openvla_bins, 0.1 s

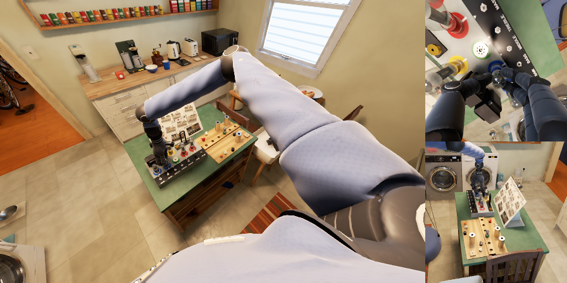R -302 116 896, -2 68 73, 1 73 -68, 14, tips 0 -17 175, 15 18 177, -15 20 177. Base. Head -17 49. Camera 1723, 1 -65 -76

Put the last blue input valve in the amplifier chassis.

128 128 128 128 128 128 19 128 107 139 128 146 136 128 147 135 128 128 128 128 128
